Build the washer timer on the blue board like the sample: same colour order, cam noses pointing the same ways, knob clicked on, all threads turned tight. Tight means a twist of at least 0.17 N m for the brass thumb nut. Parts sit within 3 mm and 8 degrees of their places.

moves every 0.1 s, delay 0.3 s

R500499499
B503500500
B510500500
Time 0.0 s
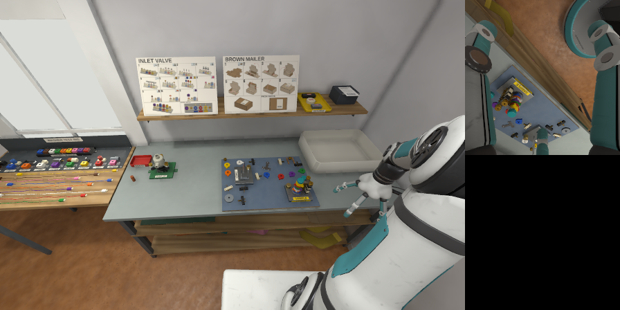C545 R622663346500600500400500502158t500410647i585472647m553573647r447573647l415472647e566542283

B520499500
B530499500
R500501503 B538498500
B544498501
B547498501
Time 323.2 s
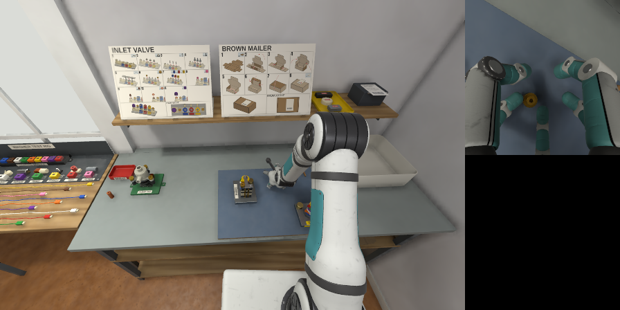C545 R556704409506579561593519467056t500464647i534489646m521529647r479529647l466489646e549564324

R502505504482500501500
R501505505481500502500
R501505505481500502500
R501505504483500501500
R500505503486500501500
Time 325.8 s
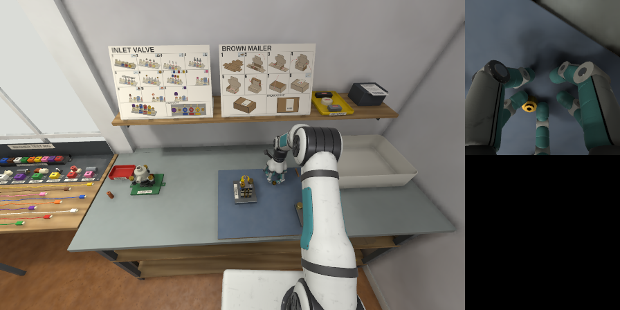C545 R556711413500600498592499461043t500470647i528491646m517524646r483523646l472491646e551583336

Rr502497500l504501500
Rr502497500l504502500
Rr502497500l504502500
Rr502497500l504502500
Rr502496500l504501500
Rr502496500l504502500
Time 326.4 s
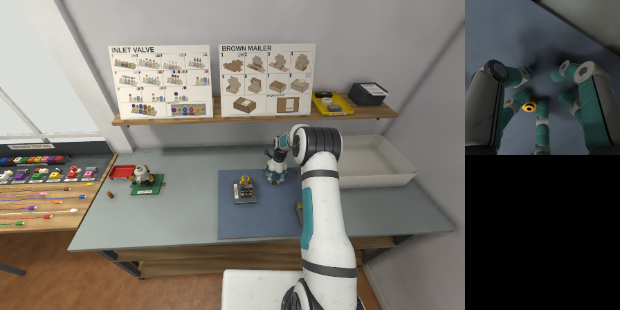C545 R556711413500600498592499461041t500469647i529491646m518525646r486520647l477492647e551583336

Rr502496500l504502500
Rr502496500l504502500
Rr502496500l504501500
Rt500502500i499500500m499499500r495506498l492497499
R500500499t500498500i502499500m501501500r491512497l485495499
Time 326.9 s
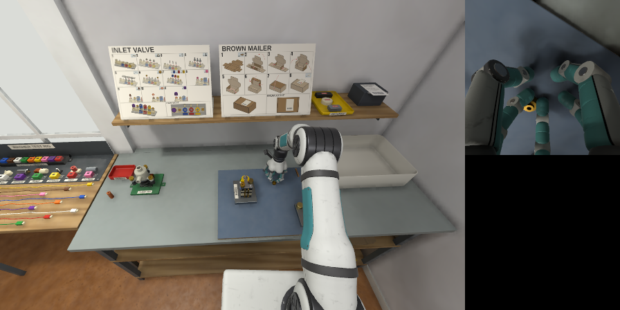C545 R556711413500600498592499461038t500469647i529491646m518525646r488517648l482494647e551583336

Rt500497499i503499500m502502500r490513497l484495499
Rt500496500m502503500r494508500l489497500
Rt500498500r498503501
hold
hold
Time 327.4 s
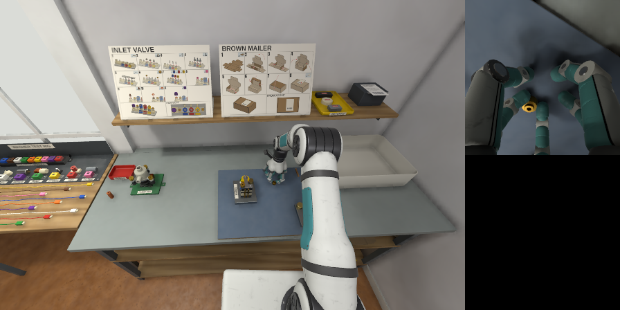C545 R556711413500600498592499461046t500468647i530490646m518525646r482524646l474491646e551583336

hold
R501499498
R501499496
hold
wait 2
Rr502497501l503501501
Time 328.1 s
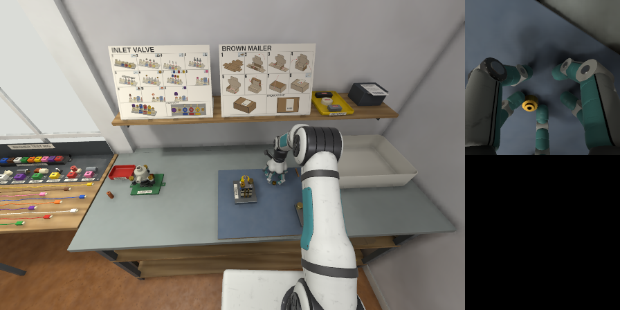C545 R556711413500600498592499461051t500467647i532490646m520527647r480527647l468490647e551582336

hold
Rr502497501l503501501
Rr502497500l503501500
Rr502497500l503501500
Rr502497500l503501500
Rr502497500l503502500
Rr502497500l503502500
Rr502497500l503503500
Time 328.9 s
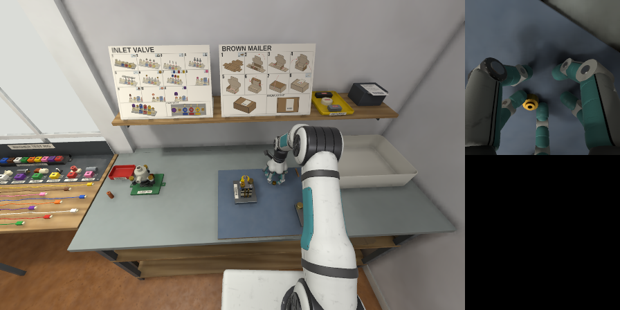C545 R556711412500600498592499461049t500466647i532490646m520527647r482524648l471490648e551582336

Rr502497500l503503500
Rr502497500l503504500
Rr502497500
Rr502497500l503504500
Rr502497500
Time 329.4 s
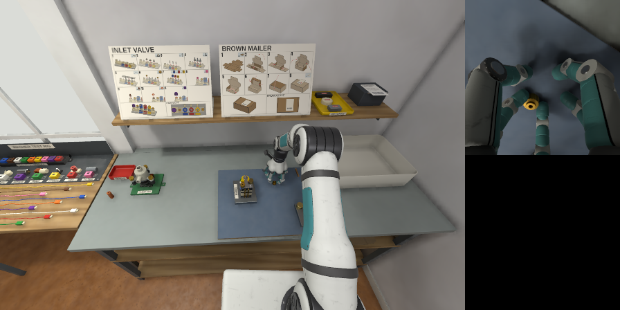C545 R556711412500600498592499461048t500466647i532490646m520527647r483524649l474491648e551582336

Rl502504500
Rl502505500
Rl502505500
R501499499
R501497499l502504500
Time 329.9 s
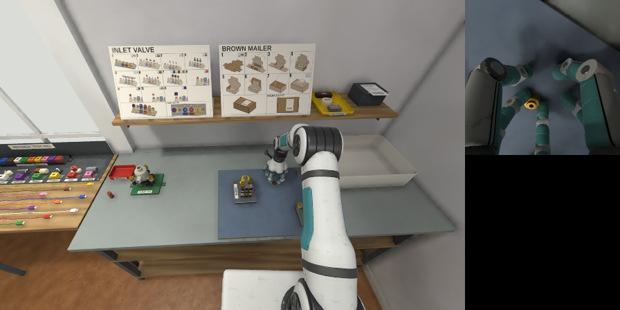C545 R556711413500600498592499461048t500467647i532490646m520527647r483524650l476492650e551582336

R501494499r500497500
R501492499l503503500
R501494499
hold
Rr500498500l502503499
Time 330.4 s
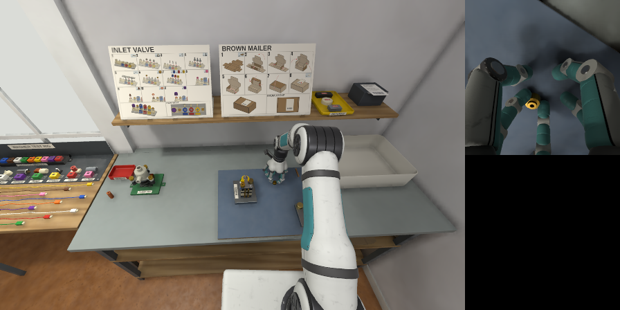C545 R556710412500600498592499461048t500467647i532490646m520527647r485524650l477493651e551581335

hold
hold
R500498498503500500500
R500497497507500500500
R500496496511500499500
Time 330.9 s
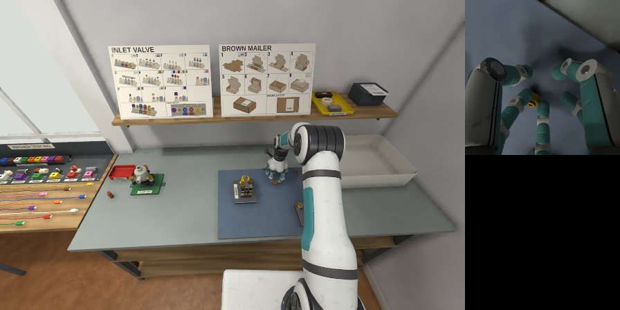C545 R556708412500600498592499461048t500467646i532490646m520527647r484524651l479495651e551581335

R501496496514500499500
R500495496517500499500
R501495495518500498500
R500495494519500498500
R500495494519500499500
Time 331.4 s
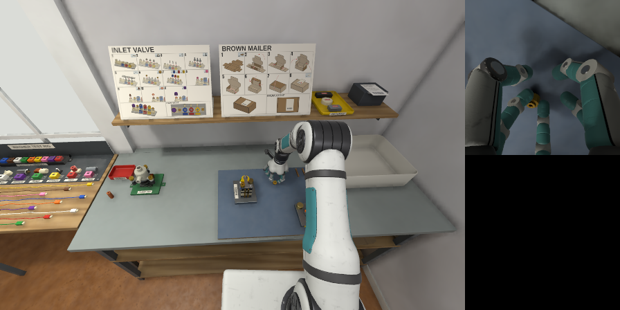C545 R556707412501599513592504462048t500467647i532490646m520527647r485524651l479495651e550574331

R500495495519500499500
R501496495518500498500
R500497494518500498500
R500497495519500498500
R500497495519500499500
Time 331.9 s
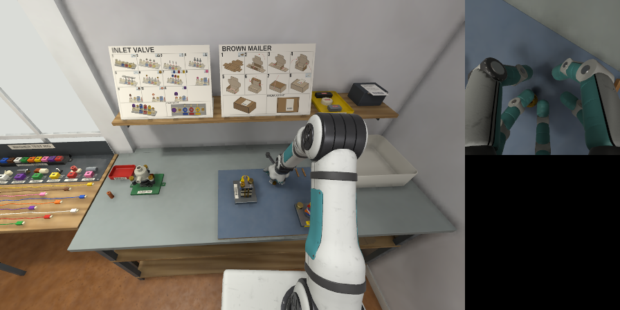C545 R556705411504589546592515465047t500467647i532490646m520527647r484523651l479496650e550565324

R501498494519500499500
R501499494519500498500
R500500495518500498500
R500500496516500499500
R500500496515500499500
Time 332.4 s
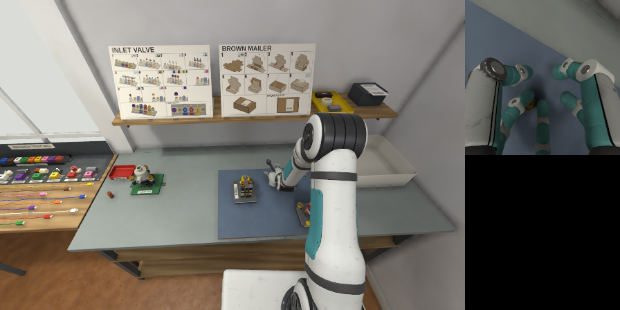C545 R556703409506568573593523471047t500467647i532490646m520527647r484523651l479496650e550566325

R501501496513500499500
R501502496510500499500
R501502497507500499500
R500502498505500500500
hold
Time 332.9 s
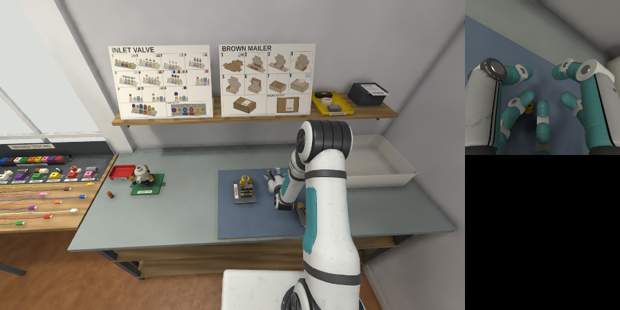C545 R556703407508545589594528478047t500467647i532490646m520527647r484523651l479496650e550575332

R501500499501500500500
R501499499
hold
Rt500503500i498501500m498497500r498502496l493495497
R500497499498500500500t500499500i501500500m501500500r496505496l488493496
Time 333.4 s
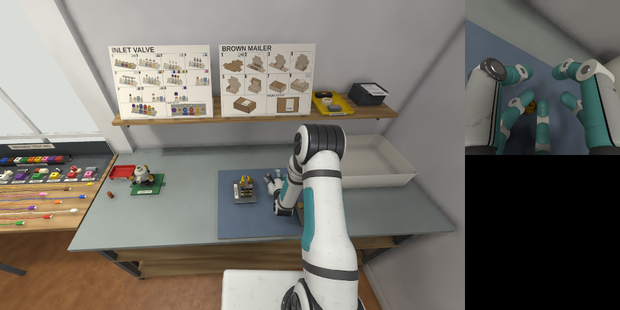C545 R556704407508538592594529480047t500467646i532490646m520527647r484523651l479496650e550580335

R501494500496500500500t500497500i502499500m501502500r495506496l488493497
R501494501492500501500l491496499
R501495502488500501500t500498500m501502500r497503500
R501497503486500501500
R501499503485500502500
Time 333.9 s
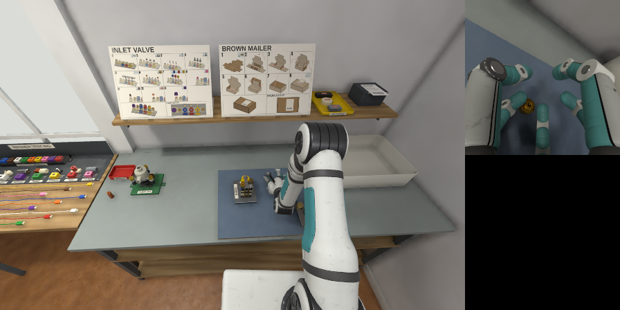C545 R556703407508541591594528479052t500465647i532489646m520527647r481527646l469490647e550577333

R501501502485500502500
R501501502486500501500
R501502502488500501500
R500502501491500501500
R501502500494500501500
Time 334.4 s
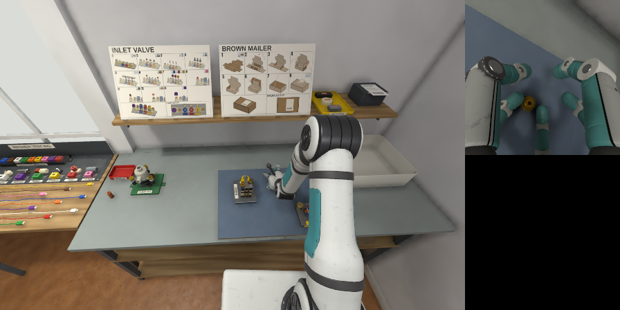C545 R556703409506566575593523472055t500464647i533489646m521529647r479529647l466489647e550567326

R501501500496500500500
hold
R500500499
hold
hold
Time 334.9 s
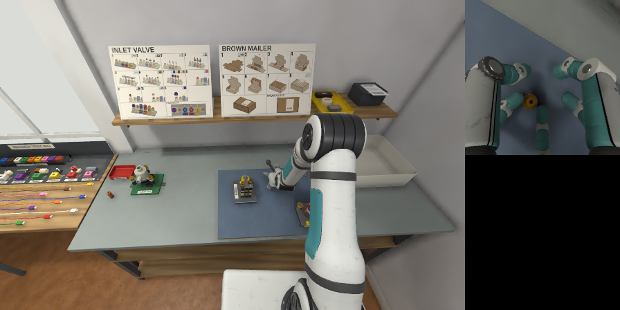C545 R556705409506573568593521469055t500464647i533489646m521529647r479529647l466489647e550566325

R500501499
R500503498
R500503498
R501502499
hold
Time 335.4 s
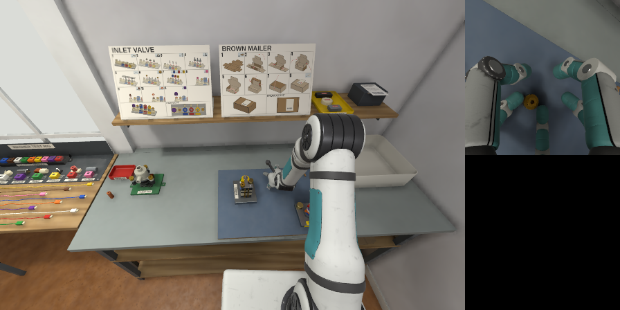C545 R556706409506573568593521469055t500464647i533489646m521529647r479529647l466489647e549566325

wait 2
Rt500501500m500499500r501499500l501500500
R500500499t500506498i493503497m495493497r505493497l508503497
Rt500501500i499500500m499499500r501499500l502501500
Rt500503499i495502499m497496498r503495498l505502498
R501499499t500509497i488504496m493490495r508489495l513504495
Rt500500501i501500501m501501501r499501501l498499501
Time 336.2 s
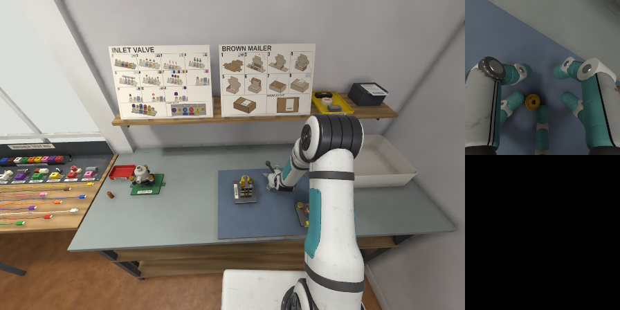C545 R556707409506573568593521469052t500466646i532489646m520527646r480527646l468490646e549567326

Rr497504502
Rr501495500l504504500
Rr502495501l504503501
Rt500499500r502496501
Rr501495501l504503501
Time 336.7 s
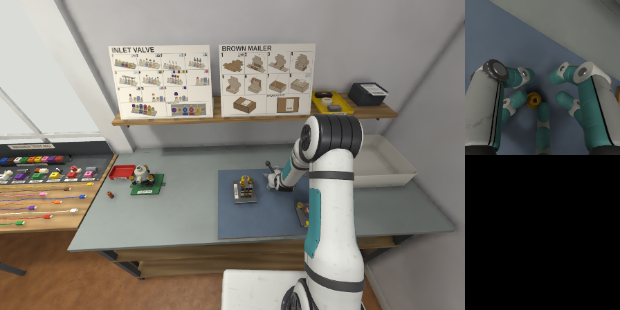C545 R556707409506573568593521469044t500469646i528491645m517524645r483525646l471490646e549567326

Rr500494500l504504500
Rr500494500l504505500
Rr499493500l503506500
Rr498493500l503507500
Rr497492500l503508500
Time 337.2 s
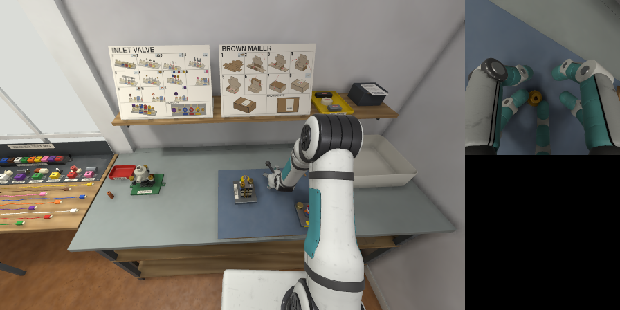C545 R556707409506573568593521469046t500467647i531490646m519526646r485522648l475490648e549567326

hold
hold
hold
R501499499r501498500l502501500
Rr500499500l500501500
R501499500t500499500r499500500l499500500
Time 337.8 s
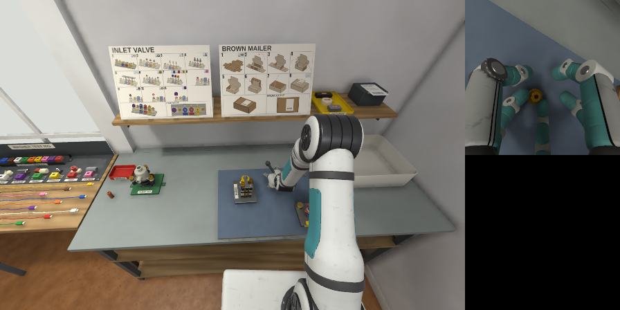C545 R556707409506573568593521469045t500467647i531490646m519526646r485522650l475491650e549567326

Ri501500500m501501500r499501499
Rt500498500i502499500m501502500r498501499l498500499
Rt500498500m501502500r498501500
Rt500495500i505498500m503504500r496504500l495499499
Rt500497500i504499500r497503498l496500498
Rt500499500i502499500m501502500r497503498l496500498
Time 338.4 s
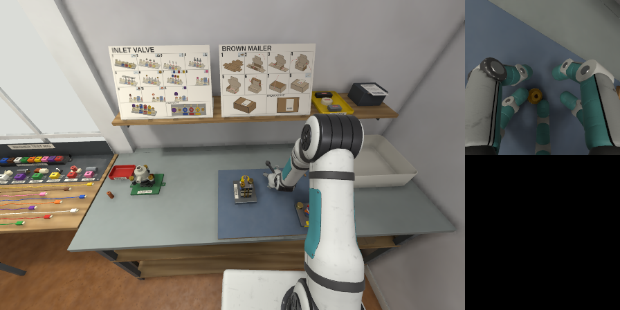C545 R556707409506573568593521469048t500465647i532490646m520527646r484523650l474490650e549567326

R500498499t500501500m500499500r497504498l495500498
R500496499t500502500i498501500m499498500r497504498l496499498
R501496500t500502500r498502499l497499499
R501497502
R501499504
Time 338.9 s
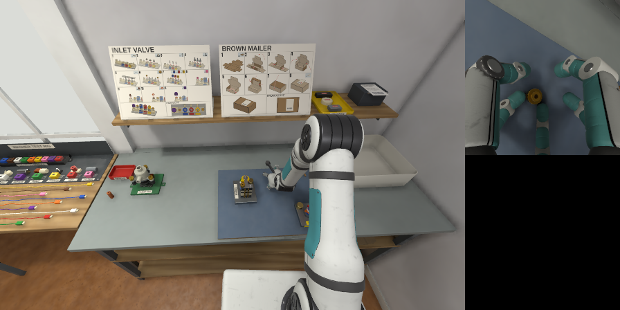C545 R556706409506573568593521469056t500463647i535488646m522530646r480527648l468490648e549567326

R501500505
R501501504
R501502502
R501502501
R501501500
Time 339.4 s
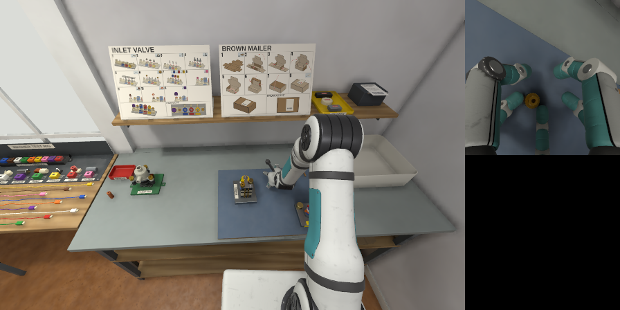C545 R556706411506573568593521469055t500465647i534489646m521529646r479529647l466489647e549567326

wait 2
Rr503496501l504502501
hold
Rl505502501
Rr503496501l505501501
Rr503496501l505501501
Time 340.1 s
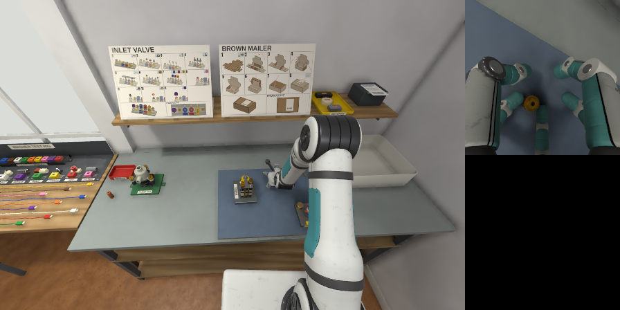C545 R556707412506573568593521469054t500465647i534489646m521529646r479528647l467489647e549568327

Rl505502501
Rr502496500
Rr502495500l504504500
Rr501494500l504504500
Rr500494500l503505500
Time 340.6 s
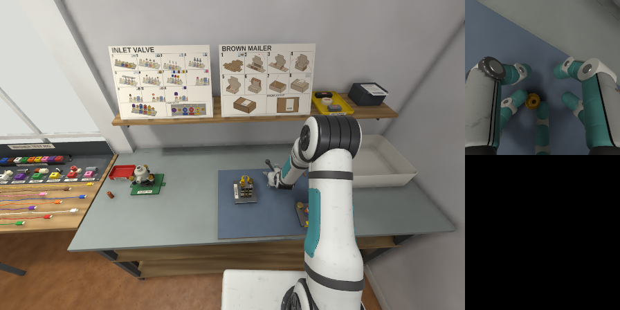C545 R556707411506573568593521469051t500465647i534489646m521529646r484524649l473490650e549568327

Rr499493500l503506500
Rr498492500l503507500
hold
R501496499
R501494499
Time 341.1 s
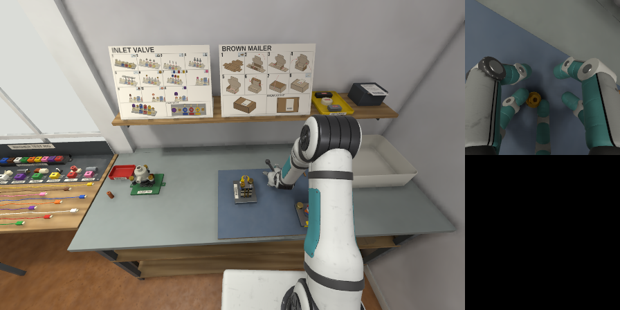C545 R556707412506573568593521469050t500465647i534489646m521529646r485523651l474491651e549568327

R501494499497500501500
R501495499494500501500
R501496500490500501500
R500497499487500501500
R500498498484500502500
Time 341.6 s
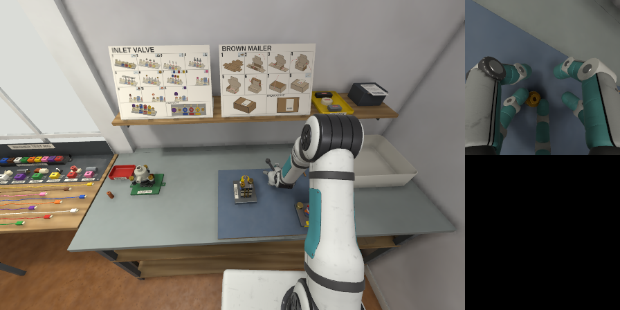C545 R556705411506575566593521469050t500465647i534489646m521529646r484523652l474491652e550567326

R499499497482500502500
R501499496481500502500
R501500496481500501500
R501501496481500501500
R500501496481500502500
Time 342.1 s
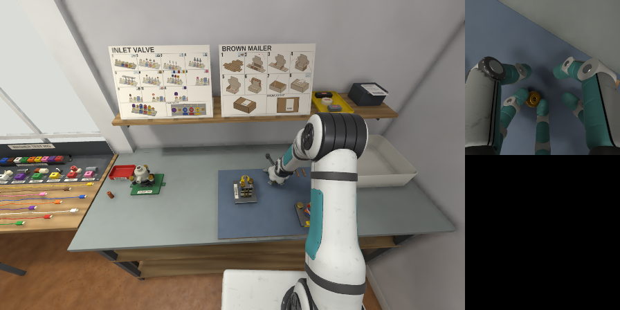C545 R556705410503589546592515465050t500465647i534489646m521529646r484523652l474491652e550565324

R500502496481500502500
R500502496482500502500
R500502496484500501500
R501502497487500501500
R501502498491500501500
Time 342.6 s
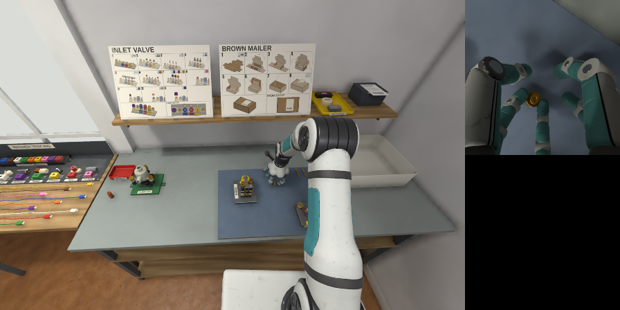C545 R556706408501599512592504461050t500465647i534489646m521529646r484523652l474491652e550571329

R501501499494500501500
hold
hold
hold
R500501499
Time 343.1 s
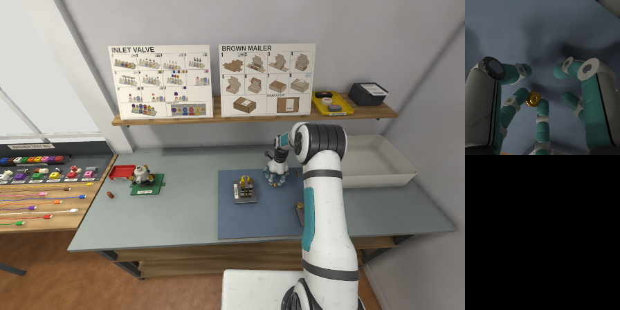C545 R556708406499600490592497461050t500465647i534489646m521529646r484523652l474491652e550579334

R500502499
R501502500
R501501500
R501501501
R501501502
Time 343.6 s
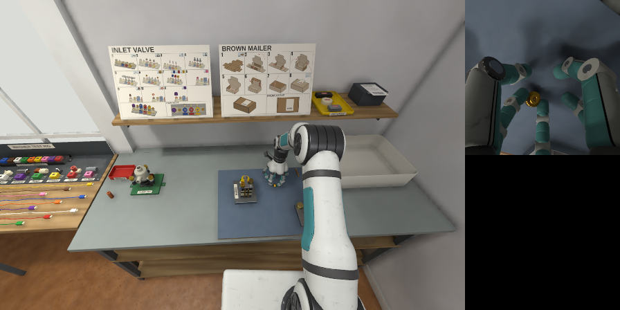C545 R556709406499599490592497461050t500465647i534489646m521529646r484523652l474491652e550581335

R501501502
R501501502
R501501503
R501501503
hold
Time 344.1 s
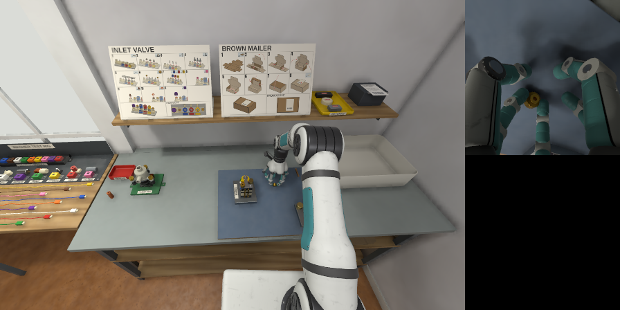C545 R556710408499599490592497461050t500465647i534489646m521529646r484523652l473491652e551582336

hold
hold
R500499499503500500500
R500499499505500500500
R500499498506500499500
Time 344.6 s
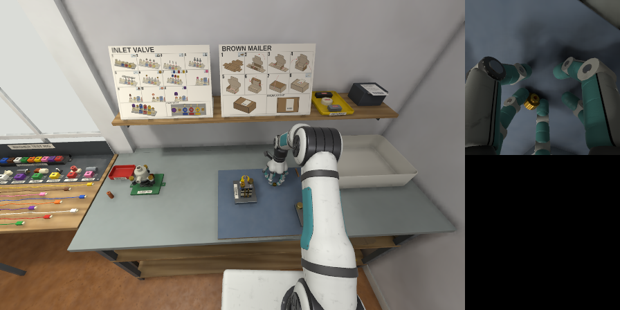C545 R556710409499599490592497461050t500465647i534489646m521529646r484523652l473491652e551583336

R501500498505500499500
R501500498503500500500
hold
hold
R500501499501500500500r500495499l503505499
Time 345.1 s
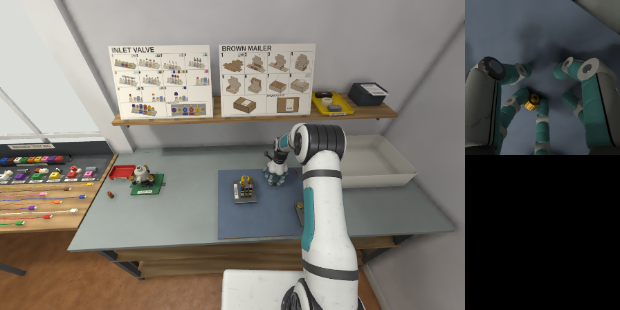C545 R556710409500600498592499461050t500465647i534489646m521529646r484523652l474491652e550580335

R500502500r500498500l501502500
Rr499500500l499500500
R501503500t500499500i501500500m501501500
R501503500t500498500i502499500r499501500l499499500
Rm501502500l499499500
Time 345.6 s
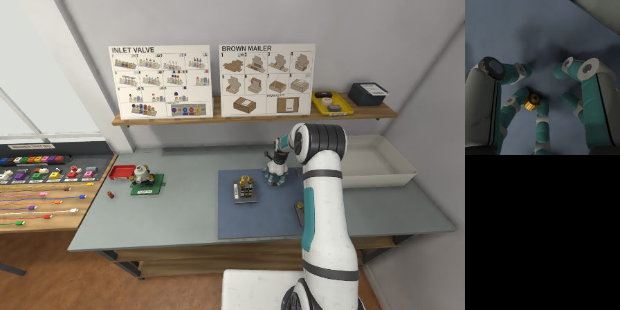C545 R556710409500600499592500461050t500465647i534489646m521529646r484523653l473491653e550579334

Rt500496500i504499500m502503500r498503499l497499499
Rt500495500i505498500m503504500r498503497l497499497
Rt500497500i504499500r499503495l498499495
Rt500499500i501500500m501501500r498503494l497499494
Rt500502500i499500500m499499500r497504495l495498495
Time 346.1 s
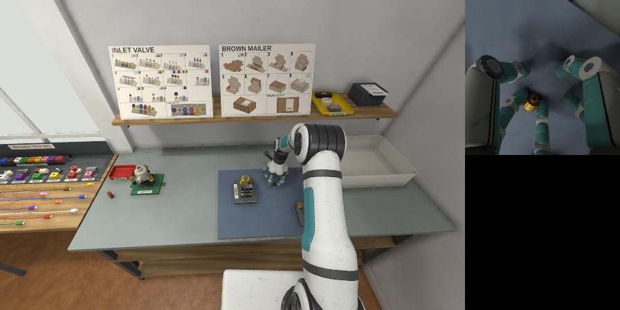C545 R556710409500600498592500461055t500461647i537488646m523531646r483524652l472491652e550580335

Rt500503500i498501500r496505499l494498499
Rt500499500i501499500m501501500r495507501l491497501
Rt500497500i503499500m502503500r495506502l492498502
Rt500497500i502499500m502502500
Rm500501500l498499500
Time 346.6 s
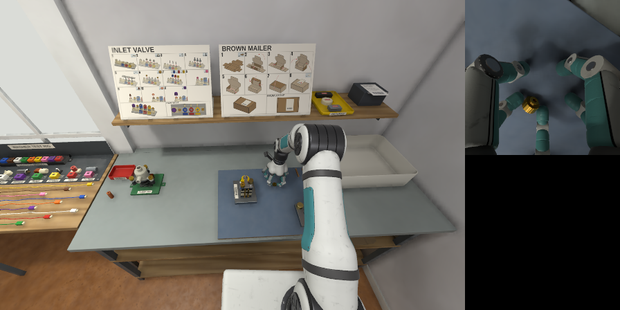C545 R556711409500600499592500461061t500461647i538488646m523532646r479530646l465488646e550580334

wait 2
R501496499
R501493499
R500490499
R500489499500499500500
R500489499501496500500
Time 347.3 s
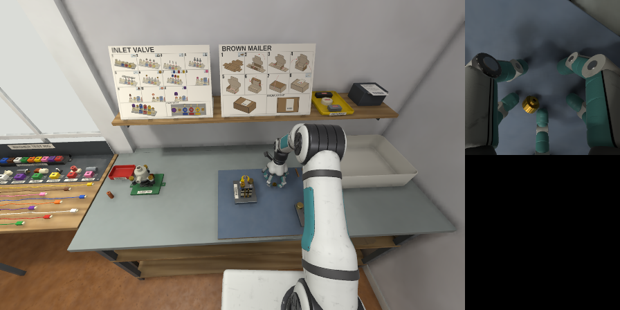C545 R556710409500600499592500461068t500458647i540487646m525534647r475534647l460487646e550579334

R501491499501491500500
R501494498500482500500
R501497497500475500500
R501499497500471500500
R501500497501471500500
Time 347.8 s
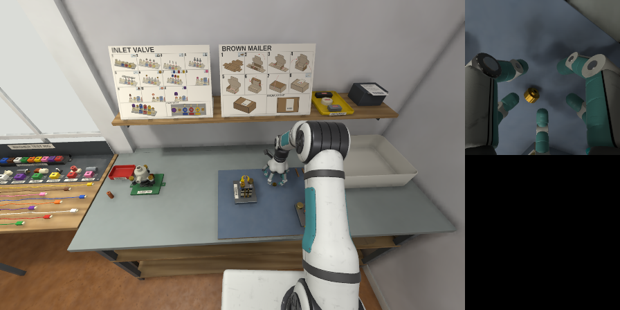C545 R556705409500600499596500471068t500458647i540487646m525534647r475534647l460487646e550576332

R500502497501476500500
R500503498500483500500
R501504499500490500500
R501504499500496501500
hold
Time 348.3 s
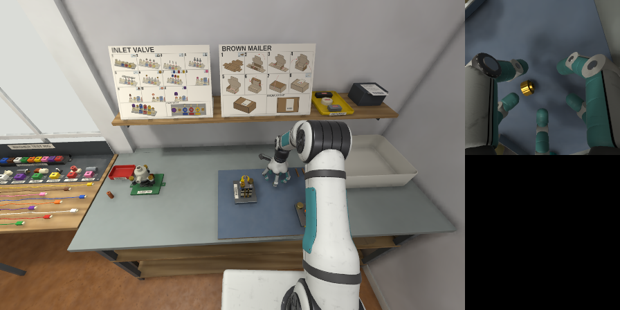C545 R556706408500600500599500516068t500458647i540487646m525534647r475534647l460487646e550575332

R501500499500500500500
hold
R500499499
hold
hold
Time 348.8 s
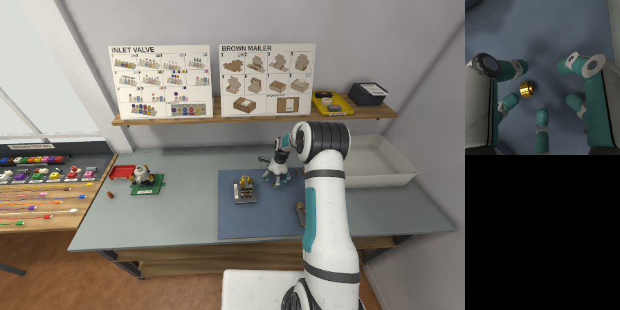C545 R556707408500600500597500525068t500458647i540487646m525534647r475534647l460487646e550576332

R500500500
R500500502
R501499504
R501498505
R501498506
R501498507
R501497507
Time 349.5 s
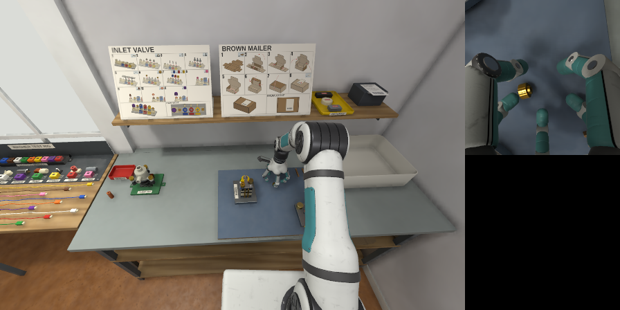C545 R556708409500600500597500525068t500458647i540487646m525534647r475534647l460487646e550577333

R501498507
R501499508
R502499508
R502498506
R501498503
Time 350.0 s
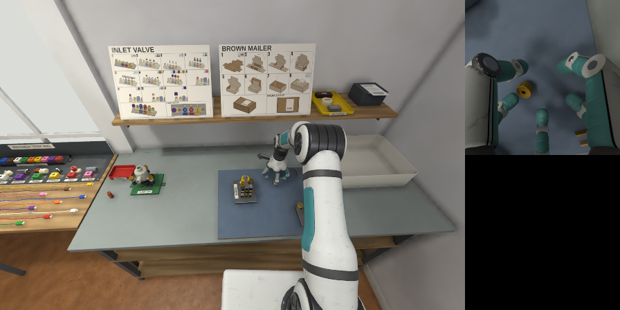C545 R556707413500600500597500525068t500458647i540487646m525534647r475534647l460487646e550579334

hold
hold
hold
R501497498500489500500t500504500i497501500m498497500r503497500l503501500
R501495496500477500500t500507500i494502500m496494500r505494500l506502500
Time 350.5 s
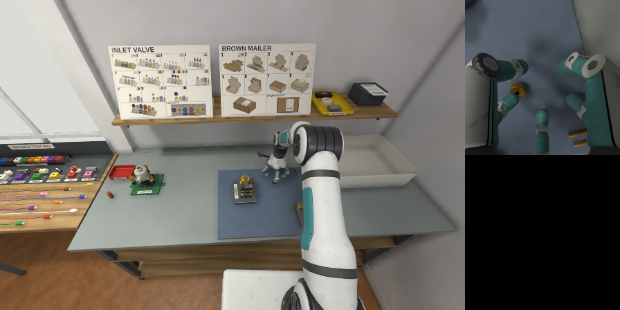C545 R556707416500600500597500525068t500458647i540487646m525534647r475534647l460487646e550582336

R501494494500464500500t500510500i491503500m495492500r506491500l509503500
R500495492500455500500t500511500i489504500m494491500r507490500l511504500
R500496492500450500500t500505500i490504500m494491500r503495500l510504500
R500497492500448500500t500505500i495502500m497496500r504495500l504502500
R501498492500448500500t500502500r501499500l501501500
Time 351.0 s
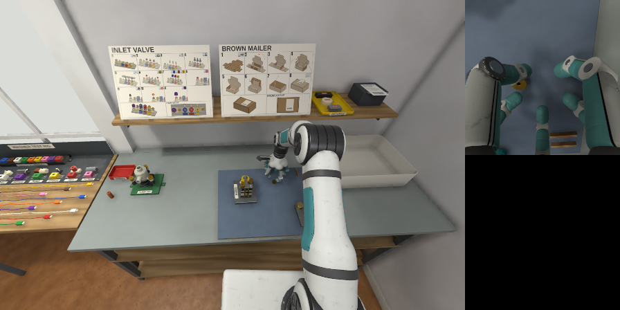C545 R556705415500600500579500561053t500466647i534489647m521528647r480527647l467489647e550580335

R501498492500448500500t500505498i496501498m497496498r504494497l504501498
R500498491500448500500t500502500i498500500m499499500r501499500l501500500
R500498492500448500500t500503499i496501499m498497499r503496499l504501499
R500499491500450500500t500505498i492502497m495494497r505493497l508502497
R501499491500454500500t500499500i500500501m500500501r499501500l500500501
